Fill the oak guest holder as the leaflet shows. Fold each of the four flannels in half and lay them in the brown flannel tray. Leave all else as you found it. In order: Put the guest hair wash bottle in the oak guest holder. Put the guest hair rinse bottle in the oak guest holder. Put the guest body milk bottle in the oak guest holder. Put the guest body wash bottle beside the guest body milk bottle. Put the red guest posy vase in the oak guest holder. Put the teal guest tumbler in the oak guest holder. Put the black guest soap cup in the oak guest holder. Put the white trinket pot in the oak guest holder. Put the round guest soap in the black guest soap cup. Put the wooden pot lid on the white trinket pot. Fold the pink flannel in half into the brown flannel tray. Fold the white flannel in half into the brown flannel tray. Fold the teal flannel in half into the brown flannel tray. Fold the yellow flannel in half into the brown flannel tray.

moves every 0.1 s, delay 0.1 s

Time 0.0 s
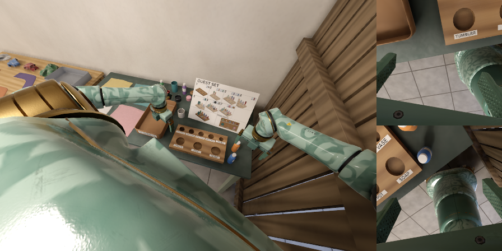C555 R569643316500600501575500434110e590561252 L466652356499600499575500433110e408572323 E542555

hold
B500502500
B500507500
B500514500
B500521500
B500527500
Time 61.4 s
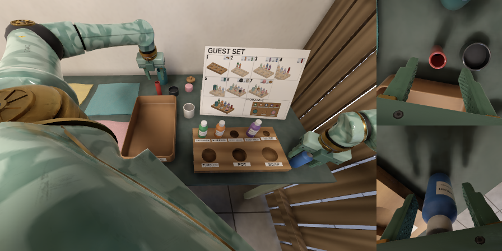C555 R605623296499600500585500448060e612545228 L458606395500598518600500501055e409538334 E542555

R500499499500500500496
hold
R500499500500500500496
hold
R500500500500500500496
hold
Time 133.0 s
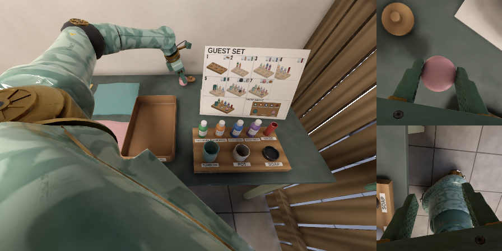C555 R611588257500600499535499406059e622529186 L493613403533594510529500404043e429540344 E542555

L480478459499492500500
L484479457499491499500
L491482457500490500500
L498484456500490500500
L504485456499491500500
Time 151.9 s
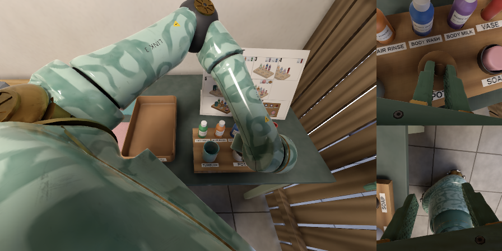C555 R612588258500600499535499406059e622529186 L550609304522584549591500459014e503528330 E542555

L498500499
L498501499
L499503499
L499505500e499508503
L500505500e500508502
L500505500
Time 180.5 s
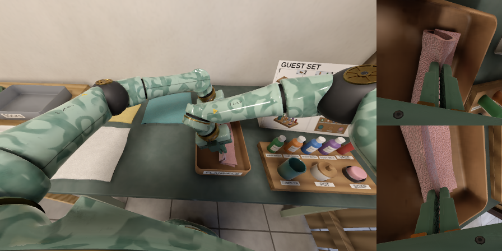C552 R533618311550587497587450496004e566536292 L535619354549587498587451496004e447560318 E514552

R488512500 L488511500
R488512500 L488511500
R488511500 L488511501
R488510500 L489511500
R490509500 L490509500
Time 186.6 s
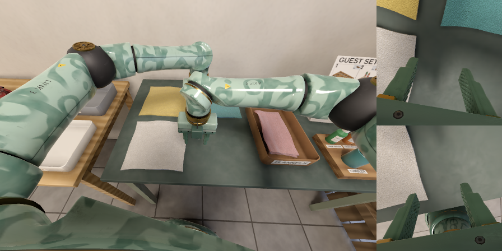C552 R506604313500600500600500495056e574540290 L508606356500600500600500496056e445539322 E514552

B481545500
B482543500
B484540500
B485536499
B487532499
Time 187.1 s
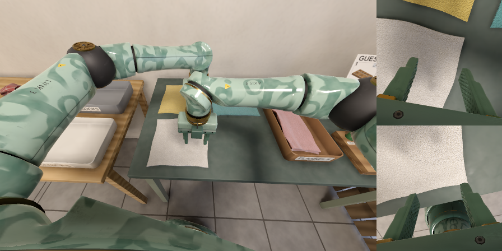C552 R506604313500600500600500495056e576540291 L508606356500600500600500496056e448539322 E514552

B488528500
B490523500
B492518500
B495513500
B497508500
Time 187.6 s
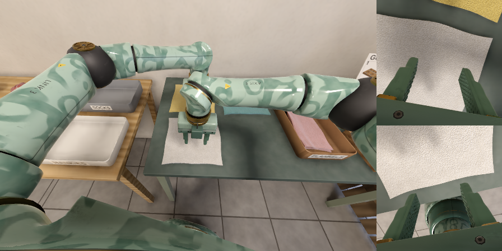C552 R506604313500600500600500495056e575540291 L508606356500600500600500496056e446539322 E514552

hold
hold
hold
hold
hold
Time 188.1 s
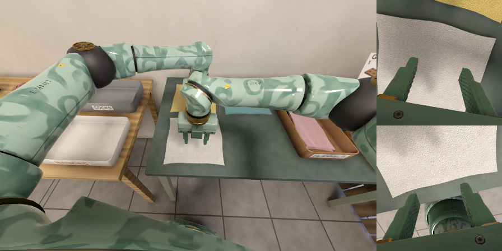C552 R506604313500600500600500495056e574540290 L508606356500600500600500496056e445539322 E514552

R500506499 L499506499
R500513499500499500500 L499513499
R499522499500498500500 L498523500500499500500
R499530499 L498530500
R499534499500499500500 L498533499500499500500
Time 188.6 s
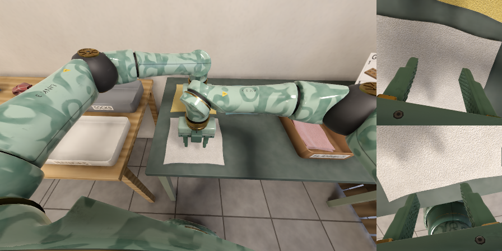C552 R506611312500600500600500496056e574543290 L507613356500600500600500497056e445543322 E514552

R499533499 L498533499500499500500
R499528499501499500500 L498528499
R500522499 L499522499
R500516500 L500516500
R500513499 L500513500
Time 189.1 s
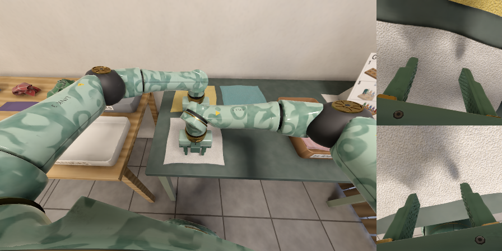C552 R506626312501600500600500498056e572552290 L507628356500600500600500497056e447552320 E514552

R500511499 L500510499
R500509499 L500509499
R500508500 L500508500
R500507500 L500507500
R500505500 L500505499500499500500
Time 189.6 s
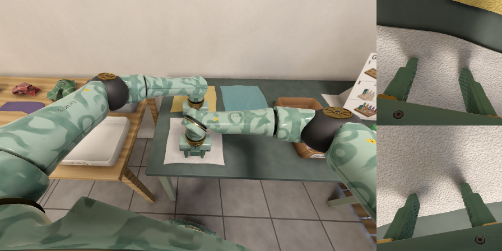C552 R506631312500600500600500498056e571556289 L507633356500600500600500497056e448556319 E514552

R500503499e501506498
L500502499
hold
hold
R500502499499500500495 L500502500500500500494
hold
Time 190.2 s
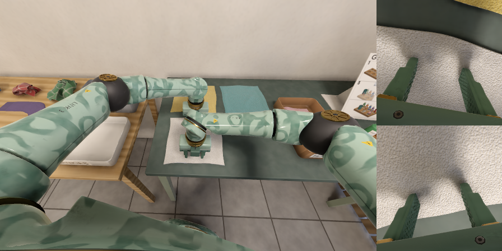C552 R506633313500600501600500498056e571557289 L507634356500600500600500498056e449556319 E514552

R500502500500500500500
hold
R500502499500500500497
R500502499500500500492 L500502499500500500493
hold
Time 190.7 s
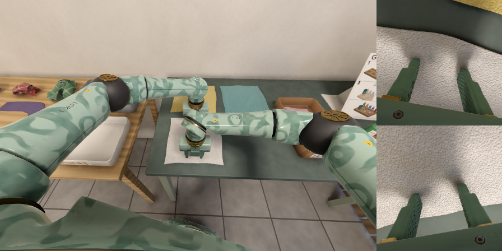C552 R506633313500600500600500498044e571557289 L507634356500600500600500498045e449556319 E514552

hold
R501502500499500500494 L500502499500500500493
hold
R501502500500500500500
hold
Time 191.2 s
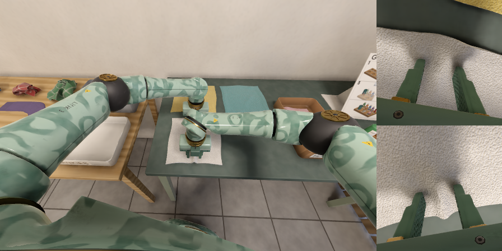C552 R506633313500600500600500498039e571557289 L507634356500600501600500498038e449556319 E514552

R501502500500500500493 L500502500499500500494
hold
hold
hold
R500502500500500500493 L500502500500500500493
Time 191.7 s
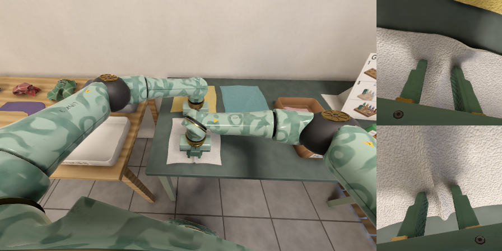C552 R506633313500600500600500498033e571557289 L507634356500600500600500498033e449556319 E514552

hold
hold
hold
R500502500500500500494 L500502500500500500493
hold
hold
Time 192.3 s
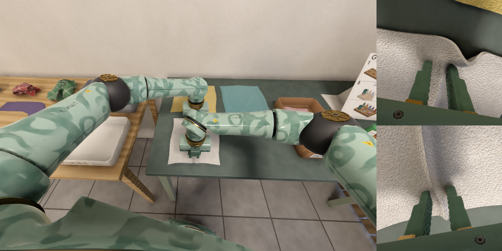C552 R506633313500600500600500498021e571557289 L507634356500600500600500498021e449556319 E514552

hold
R500502499500500500493 L500502500500500500493
hold
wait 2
R500502500499500500494 L500502500500500500494
hold
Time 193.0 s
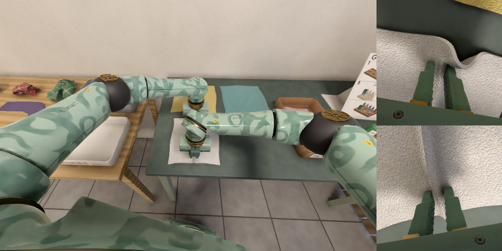C552 R506633313500600501600500498015e571557289 L507634356500600500600500498014e449556319 E514552

R500502500500500500497
hold
R500502500500501500497 L499502499500500500497
hold
L499502500500500500497
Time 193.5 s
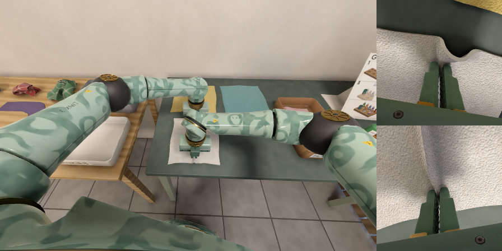C552 R506633313500600500600500498004e571557289 L507634356500600500600500498005e449556319 E514552

hold
hold
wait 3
R501499500 L499499500
R501496500 L499495499
R500490500 L499490499
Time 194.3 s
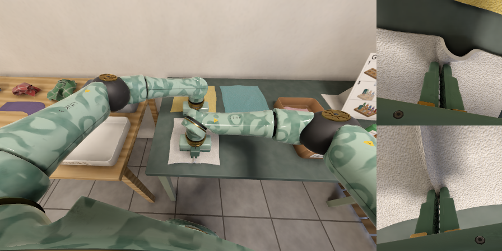C552 R506632313500600500600500498004e571557289 L507634356500600500600500498004e449556319 E514552

R500483499 L500484499
R501478499 L500478500
R501475499 L500474500
R500473500 L500473499
R500471500 L500471499
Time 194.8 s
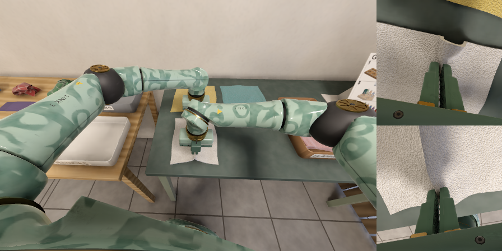C552 R506622312500600500600500497004e573551290 L507623356500600500600500498004e447551320 E514552

R501470500499499500500 L500470500
R501471500 L500471500
R501472500 L501472499
R502473499e503486500 L501473499
R504474499500500498500e503486500 L504474499500500499500
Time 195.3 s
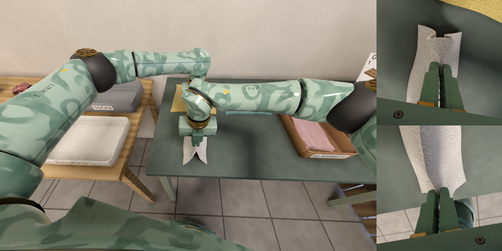C552 R506608313500600500600500498004e574541290 L507610356500600500600500498004e444543322 E514552

R508475499500500496500 L508474499500500497500e500484500
R513475499500500494500 L514475499500500494500
R518474499500501492500 L519474498499500491500
R522478498499501490500 L522478498499500490500
R523482499499500489500 L524482499500501490500
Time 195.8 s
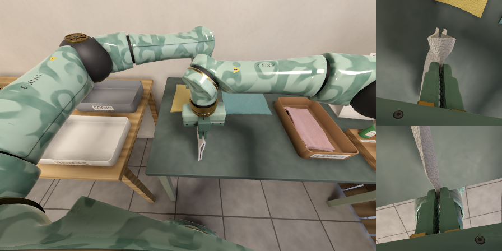C552 R513593312509600500600491498004e576531290 L514595356510600499600490498004e445536322 E514552

R524488499500500489500 L526488499500501490500
R526492498500501490500 L526492498500500489500
R529494498499500489500 L528494498500500489500
R530494498499500488500 L531494498500500488500
R531495499500500488500 L532495498500501488500
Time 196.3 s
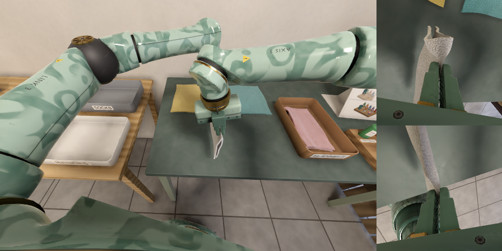C552 R525589312526597499597474497004e578521288 L526590355526597499597474497004e448537321 E514552

R531496499500501489500 L531496498500501489500
R528496498499501490500e505491496 L528496498500500490500
R524497498499500491500e504494497 L525496499500500491500
R517498499500500493500 L518498499500500493500
R511498499500500495500 L512498499500500495500
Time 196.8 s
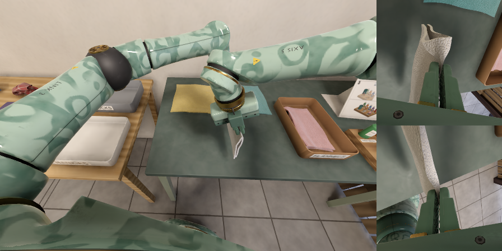C552 R541586311544590498590456497004e580515285 L543588355544590498590456497004e455540320 E514552

R506498499
hold
L500500500500500499500
hold
L500499499
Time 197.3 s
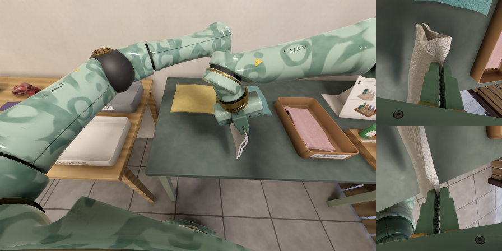C552 R544586311547588498588453497004e580513285 L545588355547588498588453497004e456542320 E514552

hold
hold
B502496500
B504490500
B507483500
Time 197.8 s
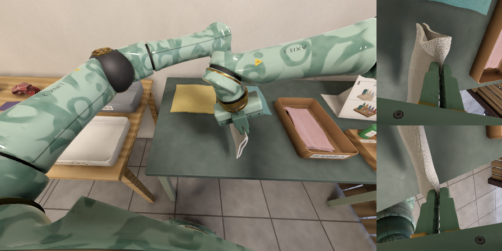C552 R544586311547588498588453497004e581513285 L545587355547588498588453497004e456542320 E514552

B510477499
B512471499
B515466500
B517461500
B519456500
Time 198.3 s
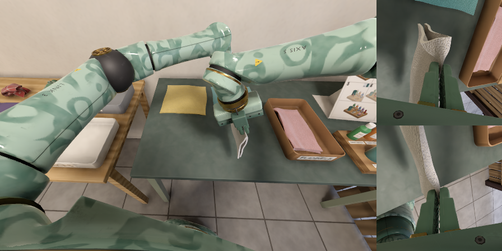C552 R544586311547588498588453497004e579513285 L545587355547588498588453497004e454542320 E514552

L501500500 B520453499
R500500499 B521449499
B522447499
B524445500
B524445499
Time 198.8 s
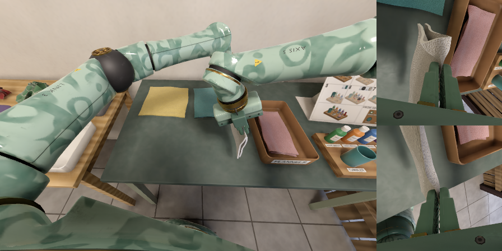C552 R544586311547588498588453497004e577514284 L545588355547588498588453497004e453542320 E514552

B524444499
B524444499
B523445500
B522448499
B521450499
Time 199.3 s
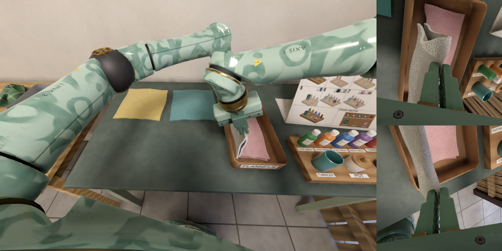C552 R544586311546589498588453497004e577513284 L545588354547588498588453497004e453542320 E514552

B520454499
B518458500
B516462500
B514467500
B512473500
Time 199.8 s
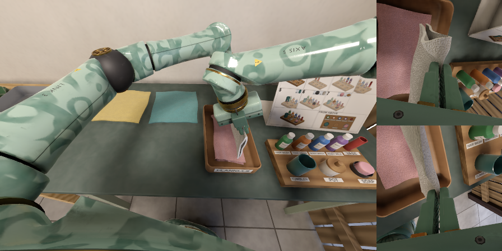C552 R544586311546589498588453497004e578513284 L545588354547588498588453497004e454542320 E514552

B509479499
B506485499
B504491500
hold
hold
